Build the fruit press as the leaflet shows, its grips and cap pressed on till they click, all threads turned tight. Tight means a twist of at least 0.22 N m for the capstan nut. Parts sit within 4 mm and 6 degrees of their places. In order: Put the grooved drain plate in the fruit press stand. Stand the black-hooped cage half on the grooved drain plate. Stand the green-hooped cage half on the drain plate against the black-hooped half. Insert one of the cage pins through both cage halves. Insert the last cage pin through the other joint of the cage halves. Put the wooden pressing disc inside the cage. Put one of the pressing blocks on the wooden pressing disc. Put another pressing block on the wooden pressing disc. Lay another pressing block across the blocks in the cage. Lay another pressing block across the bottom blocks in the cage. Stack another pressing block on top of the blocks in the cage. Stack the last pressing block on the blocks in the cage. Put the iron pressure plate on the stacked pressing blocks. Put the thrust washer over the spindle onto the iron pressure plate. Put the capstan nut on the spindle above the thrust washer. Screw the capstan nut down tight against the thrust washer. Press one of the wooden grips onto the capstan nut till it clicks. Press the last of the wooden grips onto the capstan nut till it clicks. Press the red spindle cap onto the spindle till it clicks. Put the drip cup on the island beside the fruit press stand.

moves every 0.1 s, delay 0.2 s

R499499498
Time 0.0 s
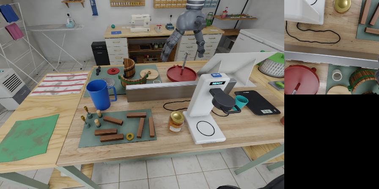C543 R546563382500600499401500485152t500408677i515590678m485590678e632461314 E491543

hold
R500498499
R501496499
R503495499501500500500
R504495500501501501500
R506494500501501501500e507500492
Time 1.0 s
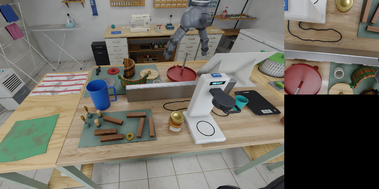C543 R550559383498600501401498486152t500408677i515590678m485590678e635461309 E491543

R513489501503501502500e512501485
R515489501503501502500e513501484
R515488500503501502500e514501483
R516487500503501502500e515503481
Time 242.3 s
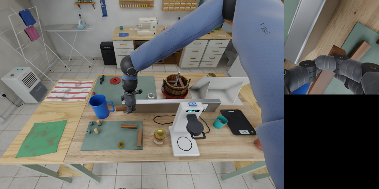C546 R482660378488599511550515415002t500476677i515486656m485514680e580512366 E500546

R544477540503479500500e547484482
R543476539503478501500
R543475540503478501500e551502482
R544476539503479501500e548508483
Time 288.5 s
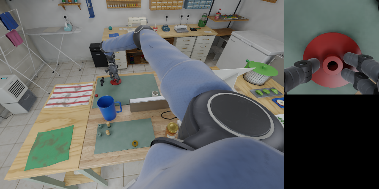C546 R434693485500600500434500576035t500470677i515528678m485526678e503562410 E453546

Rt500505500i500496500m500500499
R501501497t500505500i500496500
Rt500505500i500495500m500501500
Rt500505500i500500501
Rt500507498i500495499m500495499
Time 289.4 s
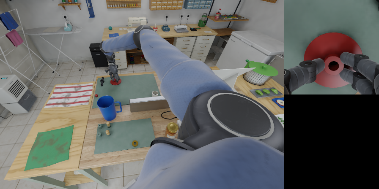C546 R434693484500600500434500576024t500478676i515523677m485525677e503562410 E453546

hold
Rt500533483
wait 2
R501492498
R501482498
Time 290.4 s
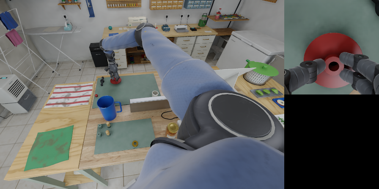C546 R434684484500600500434500575022t500479675i515522677m485525677e507555410 E453546

R501466499
R501477499
R500487498
hold
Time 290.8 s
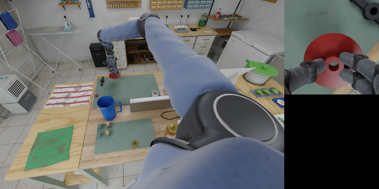C546 R434671484500600500434500575022t500479675i515522677m485525677e509547411 E453546

hold
R500496498
hold
B496502491
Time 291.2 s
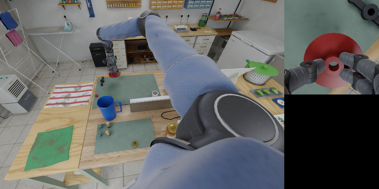C546 R434670484500600500434500575022t500479675i515522677m485525677e509547410 E453546

B489506476
B482511460
B476514446
B472517436
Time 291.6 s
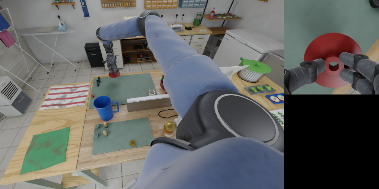C547 R435670483501600500434501575022t500479675i515522677m485525677e511546409 E453546

B470518432
Rm500470488 B471517434
B474514442
B479512453
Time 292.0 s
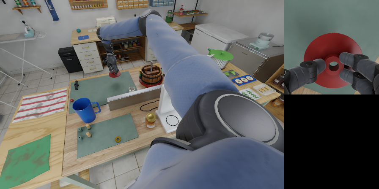C546 R434669484500600500434500575022t500479675i515522677m485525677e508547411 E453546

B486508468
B494504485
hold
hold
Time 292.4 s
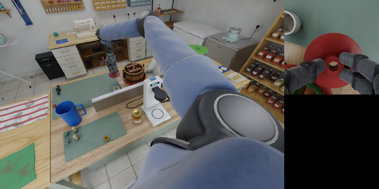C546 R433669485500600500434500575022t500479675i515522677m485524677e506548412 E453546

hold
hold
hold
hold
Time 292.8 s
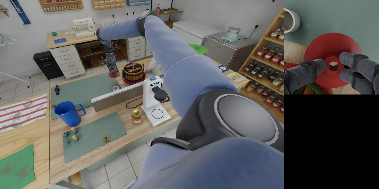C546 R434670484500600500434500575022t500479675i515522677m485525677e509547410 E453546

hold
hold
hold
hold
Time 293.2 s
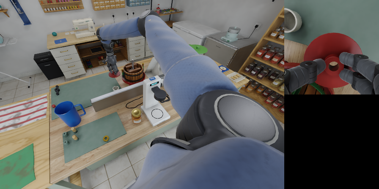C546 R434670484500600500434500575022t500479675i515522677m485525677e508547411 E453546

R501481497
R501465497
R503448498500498500500
R507441499500494500500e501474498
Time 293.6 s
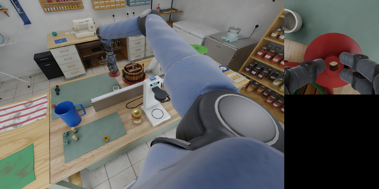C546 R434664484500600500434500575022t500479675i515522677m485525677e511543410 E453546

R516436502500486500500e508466497
R526439504500478499500
R536449507500470499500
R542460509500464499500t500532484m500470487
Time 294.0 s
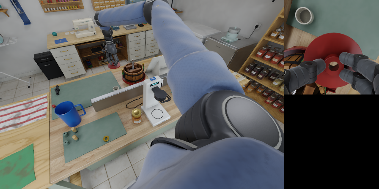C546 R442637486500600501418499557022t500479675i515522677m485525677e519528410 E453546

R542471508499463499500e518482498
R537478507499467499500e513486498
R524492504500477499500e506495499
R513505501500487499500
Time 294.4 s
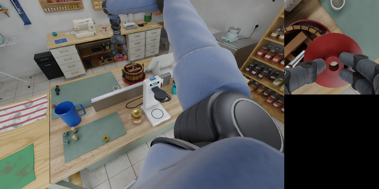C546 R456627489499600500401499515022t500478675i515522677m485524677e530519409 E453546

R505506499
hold
hold
R501496497
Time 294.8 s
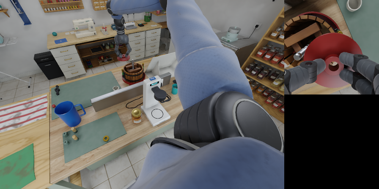C546 R460630490500600500400500503022t500478675i515522677m485524677e532519409 E453546

hold
hold
R501497498
R502497497
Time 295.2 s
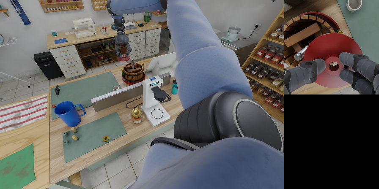C546 R460630490500600500400500503022t500478675i515522677m485524677e532519409 E453546

hold
hold
R500496498
hold
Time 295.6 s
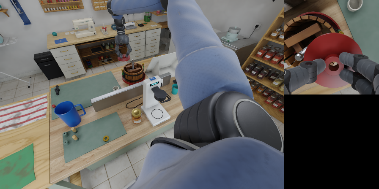C546 R460630490500600500400500503022t500478675i515522677m485524677e533519409 E453546

R506497498
R518498498
R530499498501500501500
R537499498
R534499498
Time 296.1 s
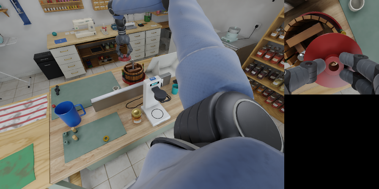C546 R466630490500600500400500503022t500478675i515522677m485524677e541519409 E453546

R526499498
R516498497
Re499501500
R501498498
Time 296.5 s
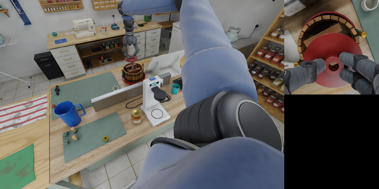C546 R478632490499600501400499503022t500478675i515522677m485524677e550521408 E453546

R500502498
R500506498
R500508498
R500513498
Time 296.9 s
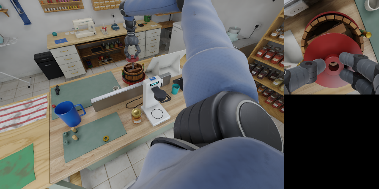C546 R479633490499600501400499503022t500478675i515522677m485524677e551521409 E453546

R500523497
R500530497e496529506
R499532497e495530506
R500529497e494522504
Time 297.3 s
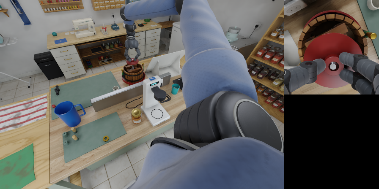C546 R479642490500600501400499503022t500478675i515521677m485524677e550527410 E453546

R499520497501499501500e495516503
R499509497e495514503
hold
R500499497
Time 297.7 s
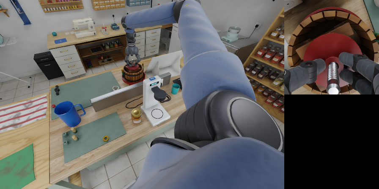C546 R479654490499600501400499503022t500478675i515521677m485524677e550534411 E453546

hold
hold
R499500498t500517494i500486495m500484495
Rt500501500i500499500m500499500
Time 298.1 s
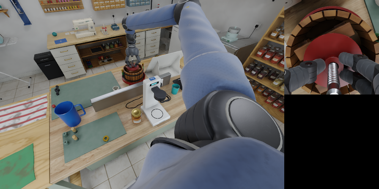C546 R479654490499600502400499503022t500478675i515521677m485524677e551534411 E453546

Rt500499500i500501500m500501500
Rt500498500i500503500m500503500
Rt500497500i500504500m500504500
Rt500492500i500510500m500508500
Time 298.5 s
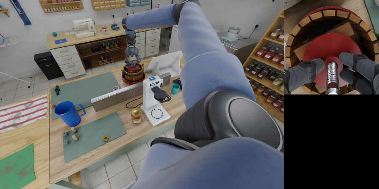C546 R478654491499600502400499503026t500476676i515522677m485526678e550534412 E453546

Rt500489500i500512500
R501500497t500489501i500513501
Rt500490501i500510501
Ri500508502m500502501
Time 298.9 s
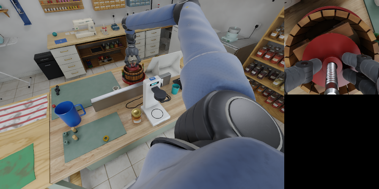C546 R478654491499600502400499503043t500467675i515532677m485533678e550534412 E453546

Rt500497501i500504501m500500501
Rt500507499i500496500m500495499
R501495498t500517496i500488498m500488497
R501485498t500525493i500482496m500483495
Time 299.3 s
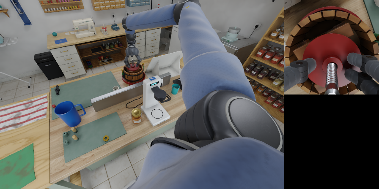C546 R478654491499600502400499503050t500462676i515536677m485534678e550534412 E453546

R500472498t500496502i500501501m500504501
R500460497
R501456497
R501458498t500494501e493484498
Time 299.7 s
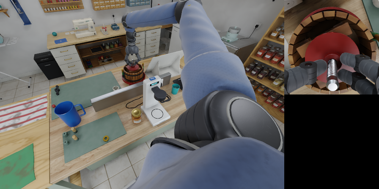C546 R479647490499600502400499503028t500475674i515526676m485526676e553530410 E453546

R500464498e491484498
R499473498i500501500e489490500
R500484498
R500492499
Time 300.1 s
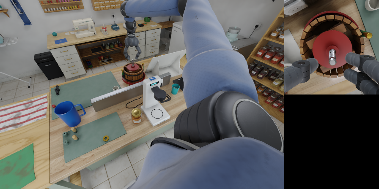C546 R478631490498600502400498502045t500465677i515533678m485533678e553523409 E453546

hold
hold
hold
Rt500497501i500503501m500503501
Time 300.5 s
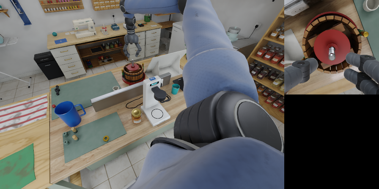C546 R478629490499600502400499503046t500465677i515533678m485533678e553523409 E453546

Rt500483505i500517504m500517504
Rt500468505i500531504m500531504
Rt500456501i500547500m500547500
Rt500462496i500542496m500542496
hold
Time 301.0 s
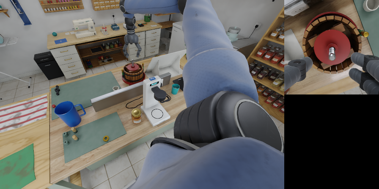C546 R478629490499600502400499503091t500442682i515556683m485555683e553523409 E453546

Rt500486496i500511497
hold
Rt500497499
R499500491500499500500t500509500i500492500m500492500
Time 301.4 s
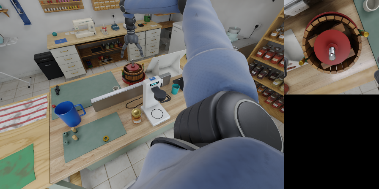C546 R478629490499600502400499503152t500409677i515590678m485590678e553523409 E453546

R495505479500496500500t500513500i500488500m500488500
R491511465500492500500t500511500i500489500m500489500
R488515453500489500500t500509499i500490499m500489499
R486518444500486500500t500507500i500490500m500489500e514507499
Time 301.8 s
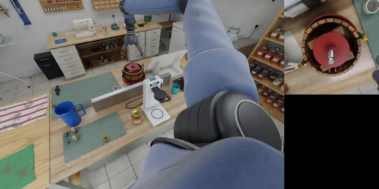C546 R477631485499600502400499498140t500418677i515580679m485580679e557524409 E453546

R485519441499485500500t500506500i500490500m500489500e511506499
R485520440499485500500t500506500i500489500m500488500e508507500
R484521439499485500500t500507500i500489500m500488500e504508501
R484521439499486500500t500507500i500489500m500488500e502508501
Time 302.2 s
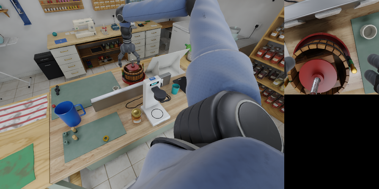C546 R471639463499600502402499478119t500427677i515568679m485567678e563525408 E453546

R484521439499486500500t500508500i500489500m500488500e499509502
R484521438499485500500t500508500i500489500m500488499e495509503
R484521439498485500500t500509500i500489498m500488494e493506503
R484522438498485500500t500509500i500488492m500488488e488508504
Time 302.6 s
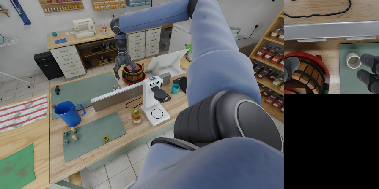C546 R464648438500600502409500458095t500436677i515555678m485552678e563528409 E453546

R485520440499485500500t500509500i500488487m500488484e485507504
R484520439499485501500t500509499i500489484m500496492e481506504
R485521440499485500500t500511493i500496492m500497493e479507505
R484520439499485500500t500512488i500498494m500499497e473508505
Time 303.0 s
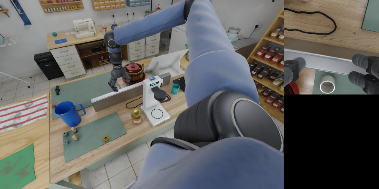C546 R458658412500600501421500439068t500447677i515538668m485536664e556530410 E453546

R484521439499485500500t500512484i500500498e469509505
R484521440499485500500t500510493i500497498m500498499e465509504
R485521439499485500500t500510501i500492497m500493497e461510503
R485520440499486500500t500498503i500501500m500501500e459512502
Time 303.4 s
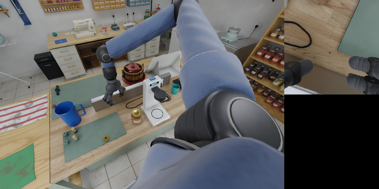C546 R451668387500600501436500423050t500462663i515535660m485534660e541533412 E453546

R485520439499485500500t500498495i500502501m500502501e453514500
R484521439500485500500e450516499
R484521440500486501500e449519496
R485520442499486501500i500501500e449519493
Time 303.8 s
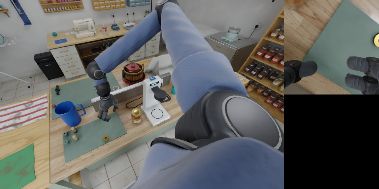C546 R445677362500600500454500411047t500465661i515533660m485533660e519537412 E453546

R487519448499487500500e451518491
R491520459499490500500
R495521476500494500500
R499516491
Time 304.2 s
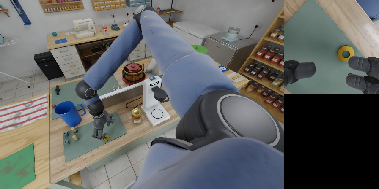C546 R439686340500600500473500404048t500464658i515534660m485534660e496545408 E453546

R500507497
R500500499
hold
hold
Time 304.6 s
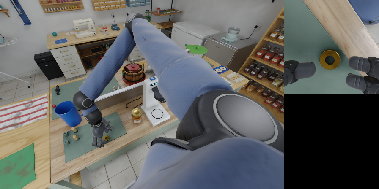C546 R438692336500600500476500403048t500464658i515535660m485534660e494549408 E453546

hold
hold
R499499500
hold
